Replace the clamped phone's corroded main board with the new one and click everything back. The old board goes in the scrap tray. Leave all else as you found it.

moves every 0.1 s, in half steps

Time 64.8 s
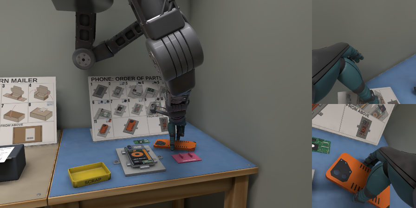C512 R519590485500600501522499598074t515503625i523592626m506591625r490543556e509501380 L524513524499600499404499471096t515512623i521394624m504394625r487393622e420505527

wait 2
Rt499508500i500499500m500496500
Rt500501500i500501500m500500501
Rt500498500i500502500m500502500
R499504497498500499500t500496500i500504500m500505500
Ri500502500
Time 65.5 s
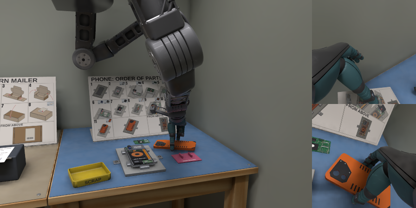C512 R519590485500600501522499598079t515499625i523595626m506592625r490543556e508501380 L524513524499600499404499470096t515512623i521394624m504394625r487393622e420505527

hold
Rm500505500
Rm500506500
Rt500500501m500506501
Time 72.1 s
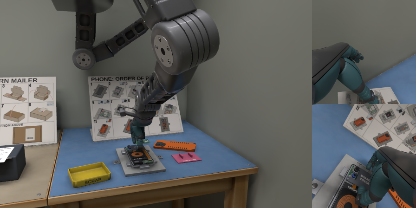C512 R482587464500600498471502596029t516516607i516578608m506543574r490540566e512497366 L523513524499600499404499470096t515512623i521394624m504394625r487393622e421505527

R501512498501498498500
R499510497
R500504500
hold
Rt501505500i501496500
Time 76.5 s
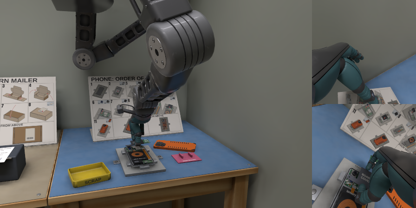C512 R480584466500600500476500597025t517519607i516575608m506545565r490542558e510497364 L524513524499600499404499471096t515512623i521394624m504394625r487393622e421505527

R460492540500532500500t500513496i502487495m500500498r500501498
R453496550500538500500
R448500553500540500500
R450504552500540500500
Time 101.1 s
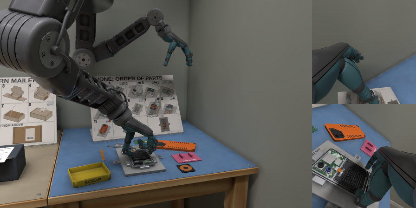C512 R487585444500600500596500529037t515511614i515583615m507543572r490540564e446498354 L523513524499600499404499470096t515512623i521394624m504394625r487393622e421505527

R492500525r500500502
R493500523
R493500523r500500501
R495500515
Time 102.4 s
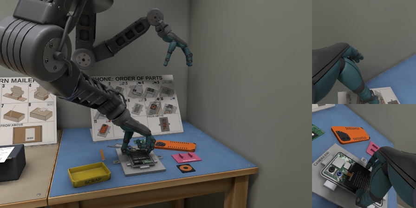C512 R486586449500600500596500529037t515511613i515582615m506543574r490540566e445500359 L523513524499600499404499470096t515512623i521394624m504394625r487393622e421505527

R502506501t500502497i500497495
R500506500t500502500i500498500
R500506500t500506499i501495499m501500498r500501498
Rt501511499i501490500m501500497r500500497
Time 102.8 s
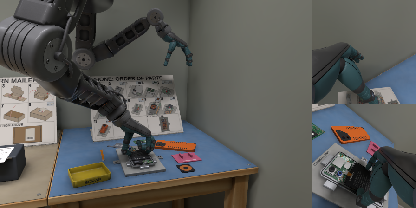C512 R486587449500600500596500529034t515513612i515580613m506543573r490540565e445500360 L524513524499600499404499471096t515512623i521394624m504394625r487393622e421505527

Rt501512499i502488499
Rt501513497i502488497m500500497r500500497
Rt501512498m500500497r500500497
Rm500500497
R498500499t501512498m500500497r500501497
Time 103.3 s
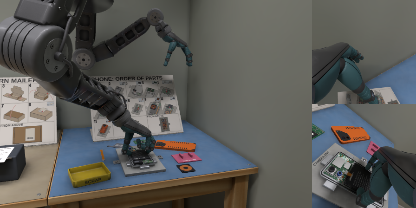C512 R486587449501600500596499529032t515514612i515579613m507543568r490540560e445500360 L524513524499600499404499470096t515512623i521394624m504394625r487393622e421505527

R498498499
R498494499m500500497r500501497
R494482500
R484472499m500500497r500501498
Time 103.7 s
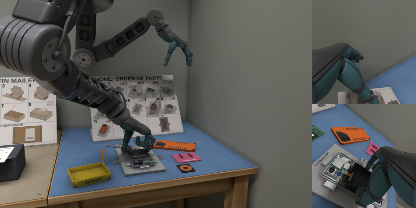C512 R485585449500600500596500529032t515514612i516579613m507544565r490541557e445500359 L524513524499600499404499471096t515512623i521394624m504394625r487393622e421505527

R454472494
R426480488e470480482
R400490486m500501499r500501499e465476483
R392496485e464476489
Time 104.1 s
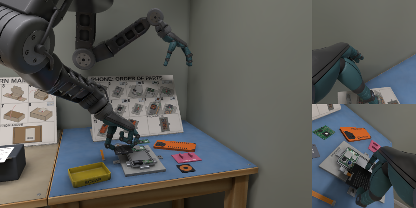C512 R469581447500600500596500529032t515514612i516579613m507544563r490543556e439496356 L524513524499600499404499471096t515512623i521394624m504394625r487393622e421505527

R387500486
R390502485
R392504485
R397510487
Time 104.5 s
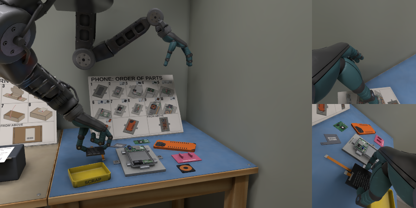C512 R446582444501600500596499529033t515514612i516579613m507544563r490543555e431491355 L524513524499600499404499471096t515512623i521394624m504394625r487393622e421505527

R418528489
R444546491499498502500
R471548497
R490540499
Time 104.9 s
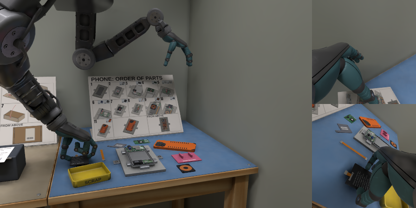C512 R436590442500600500596500530033t515514612i516579613m507544563r490543555e429492359 L524513524499600499404499470096t515512623i521394624m504394625r487393622e421505527

R498526499
R501516498
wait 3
R500502500
R500500500t501509498i501492498
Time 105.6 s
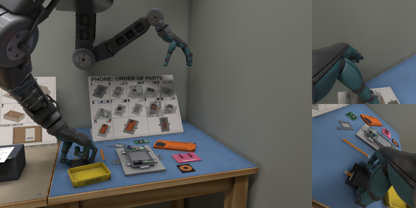C512 R436593442500600500596500530033t515514612i516579613m507544563r490543555e430493361 L523513524499600499404499470096t515512623i521394624m504394625r487393622e420505527

Rt500503500i500497500
R500498500t500499502i500501502
R500496500
R500492500t500499502
R500484500i500501501
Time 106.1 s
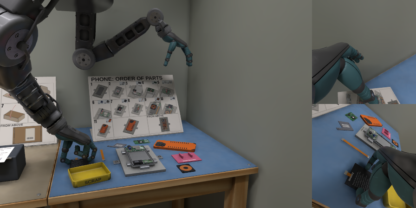C512 R436592442500600500596500530034t515513614i515580615m507544563r490543555e429492361 L523513524499600499404499470096t515512623i521394624m504394625r487393622e421505527

R502476501t500500496i500501495m500499511r500497511
R510466503t500501498i500501499r500497510
R519460506501502498500t500505498i500497500m500500507r500499506
R535462515501502496500t500501498i499500500m499501503r500500503
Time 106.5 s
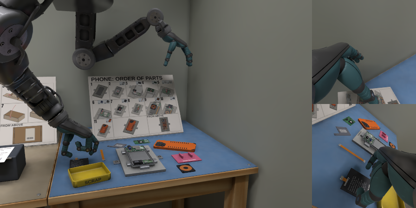C512 R438585443500600500596500529032t515514612i515580613m507543573r490540565e428490358 L524513524499600499404499471096t515512623i521394624m504394625r487393622e421505527

R548472521501500496500t500503499i500496498m499500500r501500500
R564484528502498494500t501500496i501499494m500500502r500500502
R572494531502500494500t501507496i501493496e523522513
R575498534502500494500t500499500i500501500m500500501r500500501
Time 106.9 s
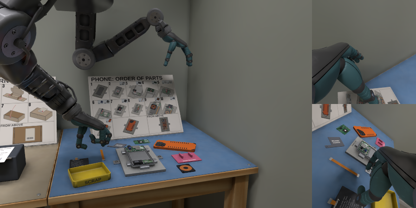C512 R450581448503600501596496529027t516517608i516576609m506544574r490540566e431492358 L523513524499600499404499470096t515512623i521394624m504394625r487393622e421505527

R577500534502500494500t501505498i501496498m500500497r500500497
R575500534502500492500t501504499i501494499m499500500r500499500
R575500534502500492500t500499499i500502500m500500501r500500501
R570502532502500494500t500504498i500496499m500500499r500500499
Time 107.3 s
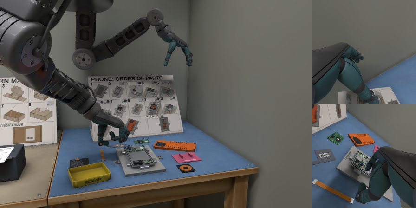C512 R465581455508600502595492529021t517522607i517571608m506544574r490540566e436497363 L523513524499600500404499470096t515512623i521394624m504394625r487393622e421505527

R563506528501500496500t501507499i501494499m500500501r500501500
R548512521501500496500t501510499i501494499
R535516515t501503500i501495500m500500501
R520518508i500496500r500500501
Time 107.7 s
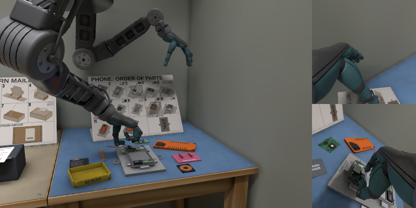C512 R476583460511599503595489529011t517529606i518567608m506543574r490541565e439500367 L524513524499600500404499470096t515512623i521394624m504394625r487393622e421505527

R508518502i500496500
Rt500501500
Rt500504500
R500500500t500502499i501497499r500500499
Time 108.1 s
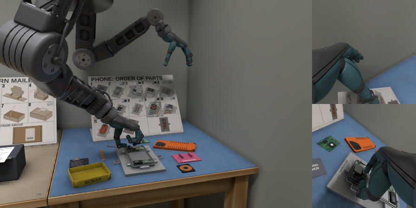C512 R477586460511599503595489529010t517529606i518564608m506543574r490541566e440501369 L523513524499600499404499470096t515512623i521394624m504394625r487393622e421505527

Rt500502500i500499500r500499500
Rt500503499i500496499m500500499r500500499
R498502499500498500500t500501500i500498500m501500500r500500501
R496504499500496500500i500501500m500500501
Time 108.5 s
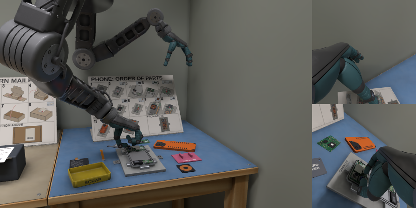C512 R477586460511599503595489530005t518532606i518561607m507543573r490540566e440501368 L524513524499600499404499470096t515512623i521394624m504394625r487393622e421505527

R496508499500496500500t500499501
R500510500
R502510501
R502510501
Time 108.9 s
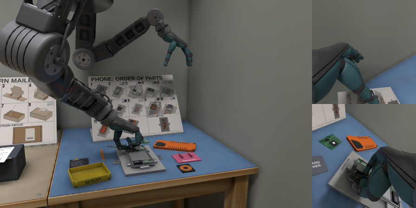C512 R477588460511599504594489531007t517531607i518563607m506543575r490540567e441501369 L524513524499600499404499470096t515512623i521394624m504394625r487393622e421505527

R500508500
R500506500
hold
hold
Rt500505500i500495501
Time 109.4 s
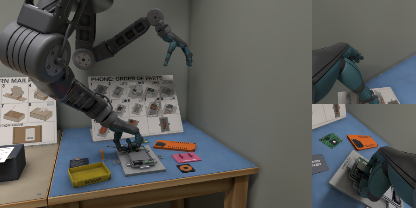C512 R477589460511599504594489531007t517531607i518563607m506543575r490540567e442502369 L523513524499600499404499470096t515512623i521394624m504394625r487393622e421505527

hold
Ri500495500
Ri501494500
Rt500497499i500499499
Rt501505496i502492495m500500498r500500498
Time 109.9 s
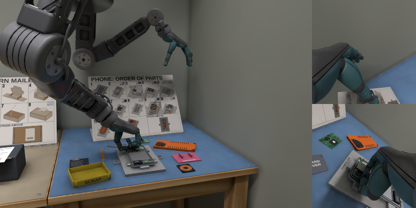C512 R477589460511599504594489531001t517534607i518558609m506543574r490540567e442502369 L524513524499600499404499470096t515512623i521394624m504394625r487393622e421505527

Rt502513492i503486490m500500497r500500497
Rt502518489i504482487m500500497
Rm500500497r500500497
R501500503t502519488i504481487m500500497r500500497
